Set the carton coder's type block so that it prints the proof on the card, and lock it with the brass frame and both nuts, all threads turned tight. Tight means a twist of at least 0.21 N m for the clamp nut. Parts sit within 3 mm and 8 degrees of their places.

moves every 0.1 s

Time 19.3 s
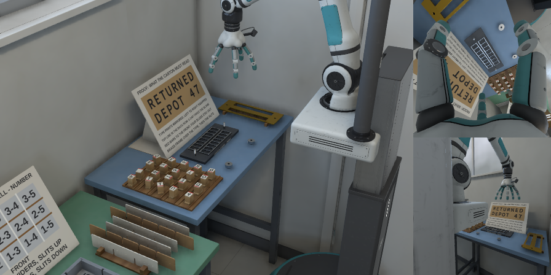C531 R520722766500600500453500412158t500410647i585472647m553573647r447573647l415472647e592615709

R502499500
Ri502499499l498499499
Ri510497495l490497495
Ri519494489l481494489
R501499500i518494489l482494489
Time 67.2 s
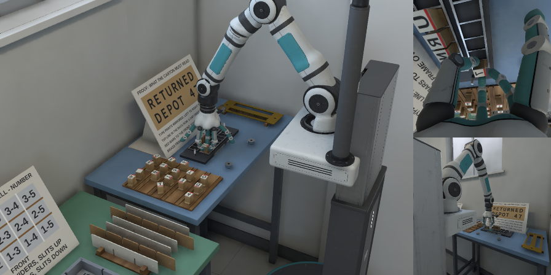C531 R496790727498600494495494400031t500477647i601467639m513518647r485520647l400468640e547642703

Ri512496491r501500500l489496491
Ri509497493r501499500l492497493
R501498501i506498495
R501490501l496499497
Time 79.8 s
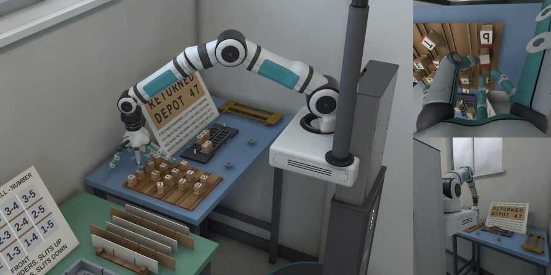C531 R435784687510599497492504600035t500475647i613463629m515521647r485520646l387464629e516671682

R496503497
hold
R502498500500500501500
hold
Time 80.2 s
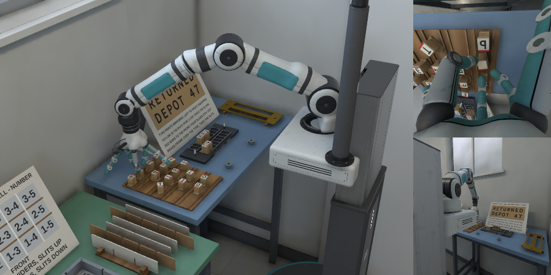C531 R433786685510599496493504600035t500475647i613463629m515521647r485520646l387464629e516673682

hold
R501499501
hold
R501499502
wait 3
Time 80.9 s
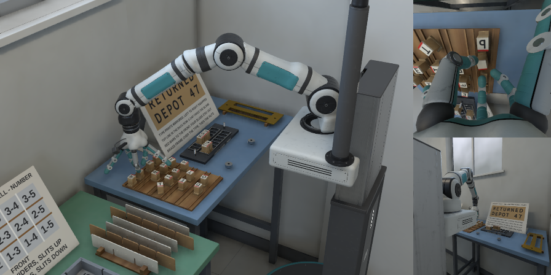C531 R433786686510599497493504600035t500475647i613463629m515521647r485520646l387464629e516673682

R502502500500501500500
R502506499
R501509499
R501509500
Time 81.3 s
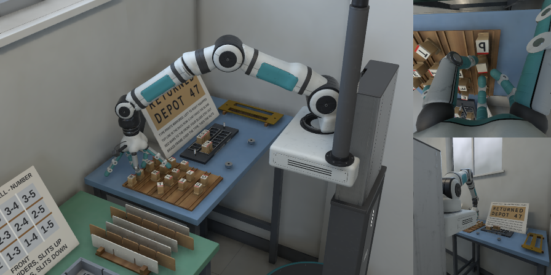C531 R433789685510599496493504600035t500475647i613463629m515521647r485520646l387464629e515675682

R501507501
R501503501
R502500500
R502499500
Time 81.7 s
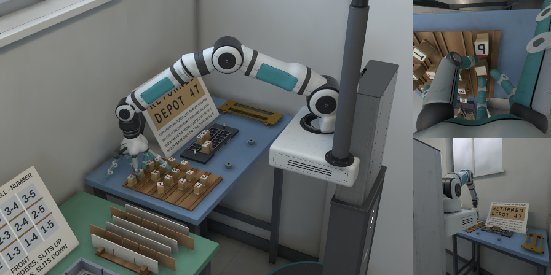C531 R433791685510599496493504600035t500475647i613463629m515521647r485520646l387464629e514676682

Rt500504500m498497500r502498500
Rt500506500m497496500r503496501
Rt500506500m497496500r503496500
Rt500506500m497495500r503496500
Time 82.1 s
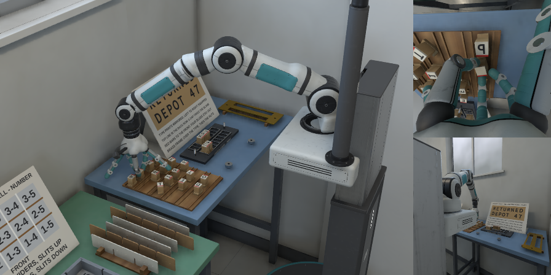C531 R433791685510599496493504600026t500480647i613463629m513518647r487518647l387464629e514676682

Rt500506500m497495500r503495500
Rt500501500m496495500r500499500
Rt500500499m496495500
Rt500506497m498498498r503495497
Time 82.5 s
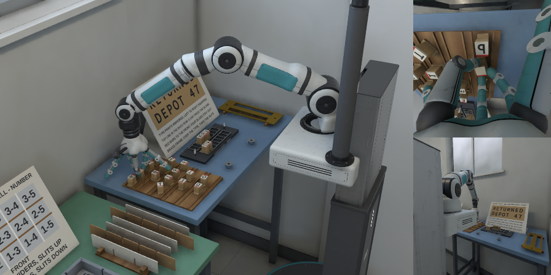C531 R433791685510599496493504600021t500481648i613463629m510513648r487517648l387464629e514676682

Rt500510496i497501503m497497497r506493496l504501503
Ri494502505m499499498r505493497l506501505
Rt500507497i494502505m498498498l506501505
Ri494502505r505491496l506502504
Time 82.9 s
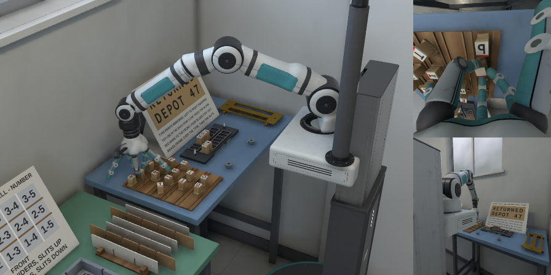C531 R433791685510599496493504600020t500484647i608465634m510513647r488517648l392465633e514676682

Ri494502505l506502505
Ri494502505l506502504
Ri494502504m497498499l505502503
Ri497501502l506502504
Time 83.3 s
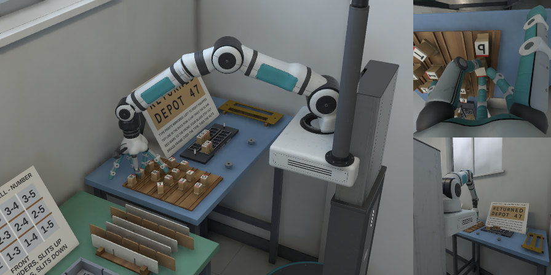C531 R433791685510599496493504600019t500484647i601467639m510512646r488517648l399467638e514676682

R501493500i498501501
R502482500t500507496i497501502r505490495l504501503
R505472499500503500500i496501502m497498498l505502503
R510466498500508500500i496501502l506502503
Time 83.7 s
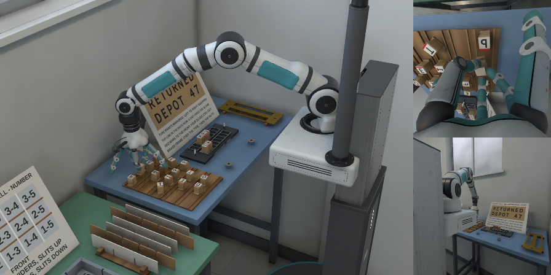C531 R433785685510599496495504600019t500484647i597468641m509512646r488517648l404469641e516672682

R519471495500512500500i496501502l506502503
R530484491500516500500i496502502r506490495
R537495489500519500500i495502502m497499498
R538499489500519500500t499508496r506490494
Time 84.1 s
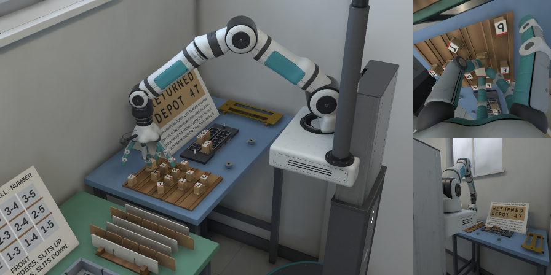C531 R447777681508600494522504598019t500484647i591471644m509512646r488517648l410471644e525658681

R538499492500519500500i497501501l501500501
R539499496500519500500r506490495
R539499502500519499500
R538498510499519499500
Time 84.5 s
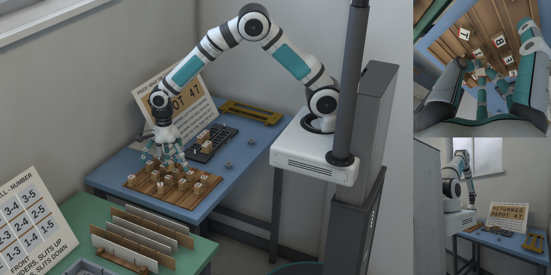C531 R461777680506600493545504589019t500484647i589471645m509513646r488517648l410471645e534648680

R535498518499519500500
R531499524500519500500
R527499528500519500500
R524499531500518499500
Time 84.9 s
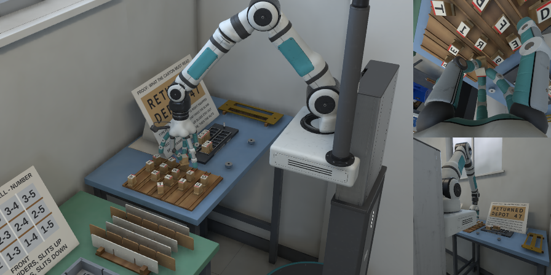C531 R474777689503599490569505572019t500484647i589471645m509513646r488517648l410471645e542641685

R522499533500518499500t499508497m498499500r507490494
R520499534500519500500
R519499535501519500500
R520499534501519500500
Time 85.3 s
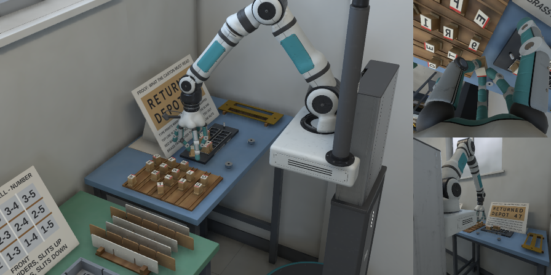C531 R483777706501599490588504547019t500484647i589471645m509513647r488517648l410471645e547639691

R520499534500519500500
R519499534500519500500
R520499534501519500500
R520499534501518500500
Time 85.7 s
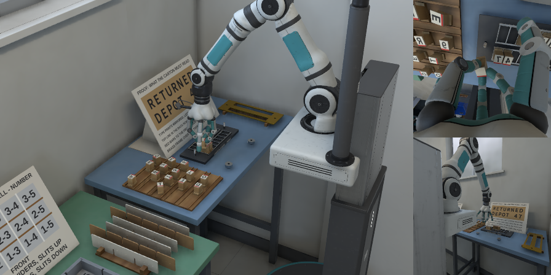C531 R492777720497599490598505519019t500484647i589471645m509513647r488517648l410471645e552637697

R520499534500518500500
R519500535500519499500
R517502532500517499500
R514505525501512500500
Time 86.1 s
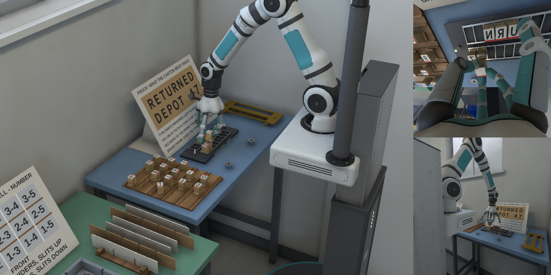C531 R499778735495599490600504493019t500484647i589471645m509513647r488517648l410471645e556637703

R510506516501506500500
R506503507500502500500t499508496m497500499r506489494
hold
R501499500501500500500
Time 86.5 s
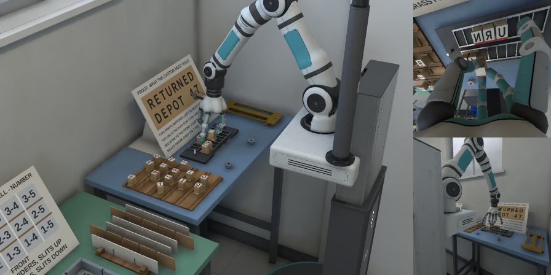C531 R501779738495599491599504490019t500484647i589471645m509513646r488517648l410471645e556638706

hold
hold
R499499501499500499500
R498499502498499499500
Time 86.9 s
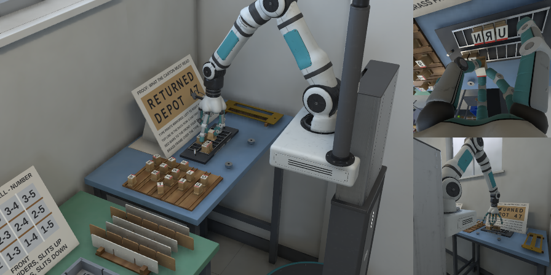C531 R500779738496599490599503490019t500484647i589471645m509513646r488517648l410471645e556638706

R499503502
R500508501
R501513500
R501515500
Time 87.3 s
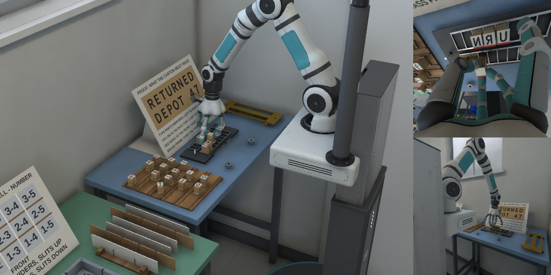C531 R500784738496599489600503491019t500484647i589471645m509513646r488517648l410471645e553640708

R501513500
R501509500
R502507500
R502506500
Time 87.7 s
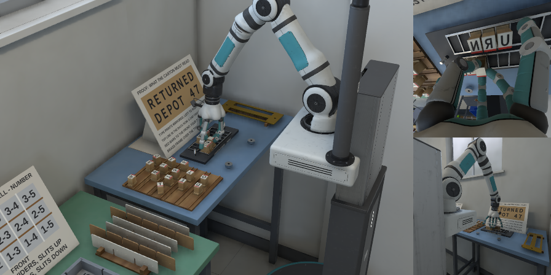C531 R500788738496599489600503491019t500484647i589471645m509513646r488517648l410471645e550643710

R501504500
R501503500
hold
R501500500
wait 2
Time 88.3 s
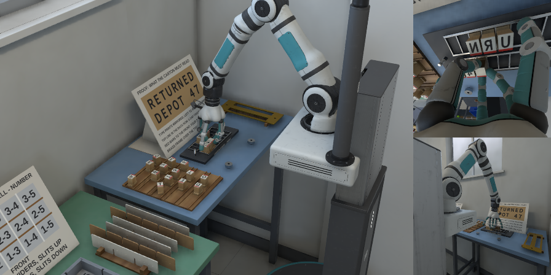C531 R500789738496599490600503491019t500484647i589471645m509513646r488517648l410471645e550644710

hold
hold
R501500499
hold
hold
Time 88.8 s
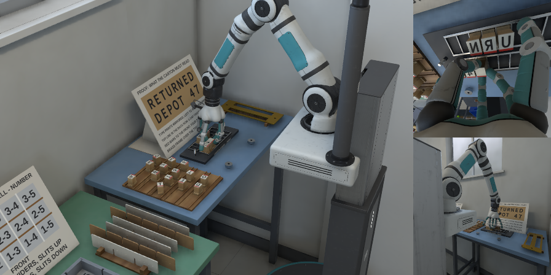C531 R500789738496599490600503491019t500484647i589471645m509513646r488517648l410471645e549644710

Rt499506497m499500500r505492496
Rt500502499r502497499
Rt500499500m500501500r499500500
Rm500501500r499500500
Rt500499500m501501500r499501500
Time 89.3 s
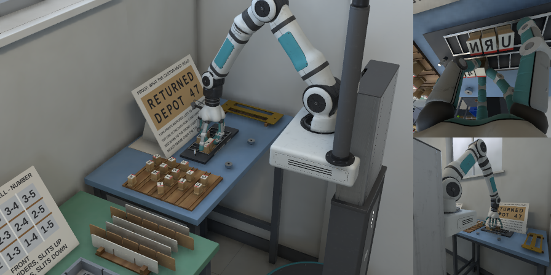C531 R500789738496599490600503491022t500482648i589471645m509514647r487518648l410471645e549644710

Rm501501500
Rt500497499i502499499m502503499r499502499l498500499
Rt500492499i509497496m504505500r497504499l491497495
Rt500492499i515495491m504505500r497504499l487496492
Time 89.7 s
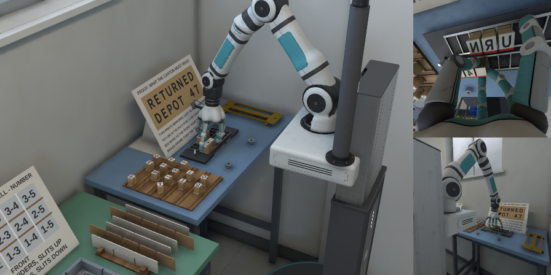C531 R500790738496599489600503491030t500477647i595469642m512517646r485521647l406469643e549644710

Rt500495500i513496492r499502500l485495491
Rt500499500i512496491r500499500l487496491
Ri509497493m501501500r501498499l490497492
Ri507498494l494498494
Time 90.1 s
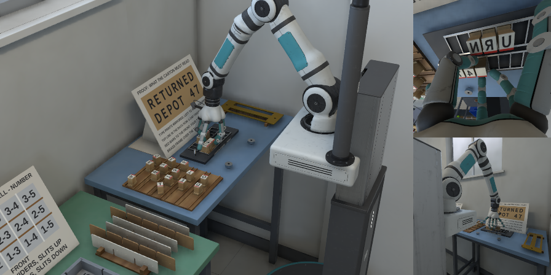C531 R500790738496599489600503491034t500474647i609465633m514520646r485521647l391465632e549644710

Ri505498496
R501497500l497499497
R501489500
R500481497
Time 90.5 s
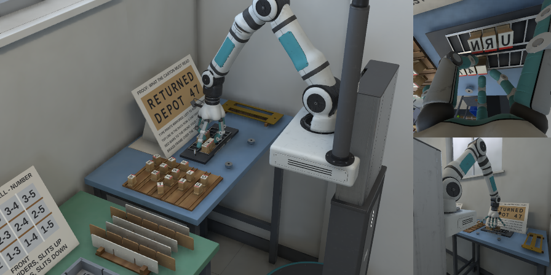C531 R500787738496599490600503491034t500474647i613463629m514520646r485520646l387464629e550643710

R492480484
R482485469
R476493459
R474498455
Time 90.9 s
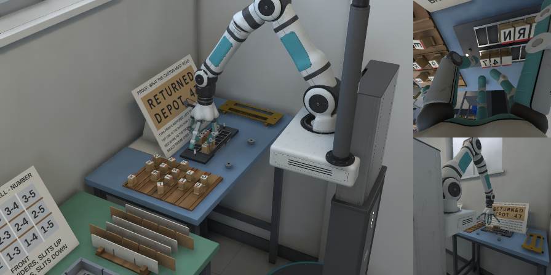C531 R491782724496599490600503491034t500474647i613463629m514520646r485520646l387463629e551640702

R475499457500497500500
R478499462501493500500
R483499469501488501500
R486499475501484501500
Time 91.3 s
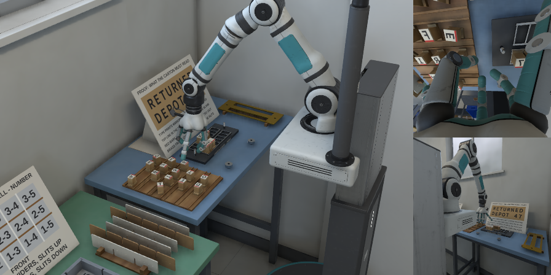C531 R482782708497600491600503504034t500474647i613463629m514520646r485520646l387463629e546640694

R487499478502482501500
R488499478502481501500
R488499478502481501500
R487499478502481501500
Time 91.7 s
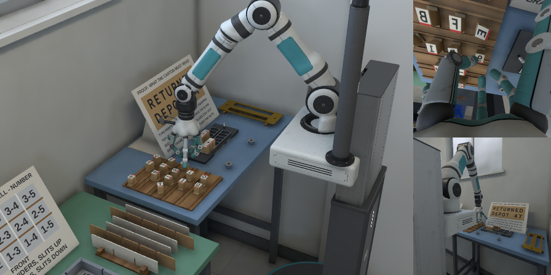C531 R476782698499600495595503532034t500474647i613463629m514520646r485520646l387463629e542642689

R488499477502482501500
R488499477502482502500
R488499478502481502500
R488499478502481502500
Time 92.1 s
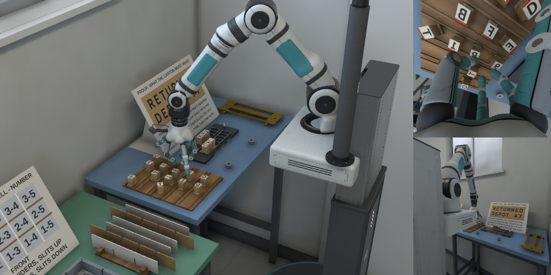C531 R470782688498600498582503558034t500474647i613463629m514520646r485520646l387463629e540643684

R487499477502482502500
R488499477502482502500
R488499478501482502500
R488499478501482503500
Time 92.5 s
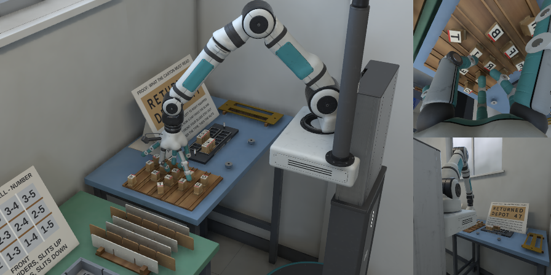C531 R464782678496600499563503578034t500474647i613463629m515520646r485520646l387463629e537645678

R488499478501482503500
R488499478501481503500
R488502478501481503500
R488505479500482503500
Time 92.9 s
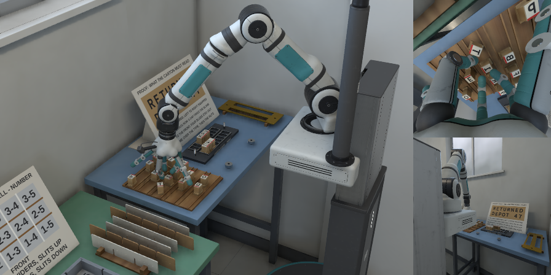C531 R458783668491600500538504592034t500474647i613463629m515520646r485520646l387463629e535647674

R490508481500486502500
R492509485500490501500
R496505491500495501500
hold
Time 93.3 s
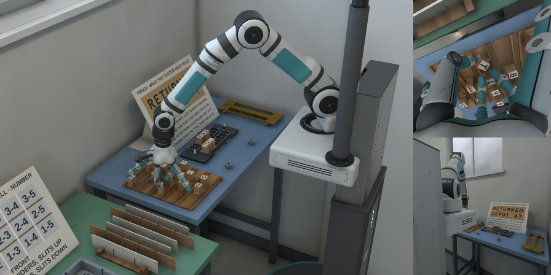C531 R455786663490600499526504596034t500474647i613463629m515520646r485520646l387463629e532650671

R501499501
R501499501
hold
R501502501500501501500
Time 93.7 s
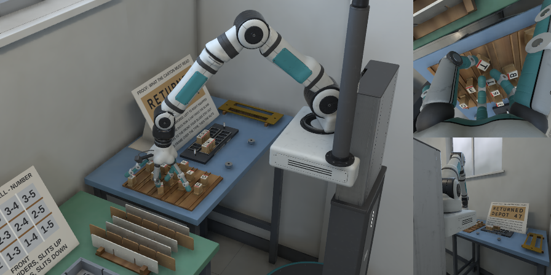C531 R455786663490599499526504596034t500474647i613463629m515520646r485520646l387463629e532650671

R500506501500502501500
R501509501
R501509501
R501507501
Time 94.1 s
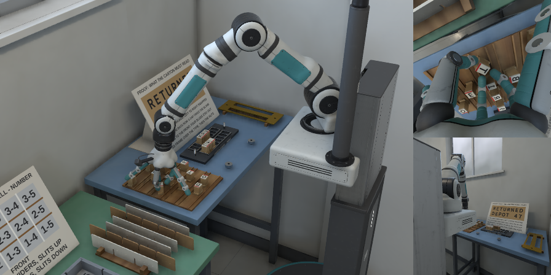C531 R454790663490599499528504596034t500474647i613463629m515520646r485520646l387463629e530652671

R501504500
hold
hold
Rt500502499m499499500r501499500
Rt500506499m497496500r503497500
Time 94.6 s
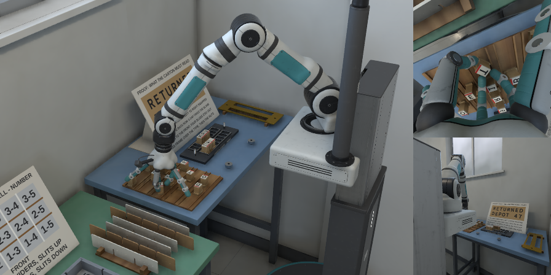C531 R454791663489599499528504596034t500475647i613463629m514520646r485520646l387463629e529653671

Rt500505500
Rt500504500m497496500r503496500
Rt500504500m497496500r503496500
Rt500505500m500499500r503496500
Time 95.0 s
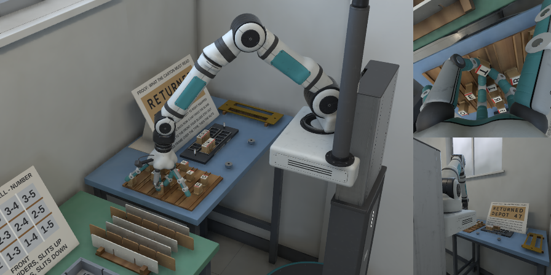C531 R454791663489599499528504596023t500480647i613463629m512516647r489516647l387463629e529653671

Rt500499500r503496500
Rt500502499m498497499r501498499
Rt500506497i498501502m495494497r502497498l503501503
Ri495502505l505502505
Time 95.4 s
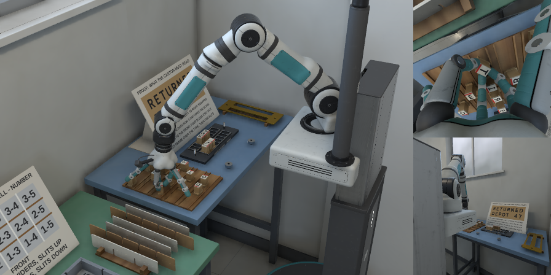C531 R454791663489599499528504596021t500481647i612464630m511516647r490514646l388464630e529653671

Rt500506497i494502505r502498498l506502505
Ri494502505r503498498l506502505
Ri494502505m497494497l506502505
Ri494502505l506502505
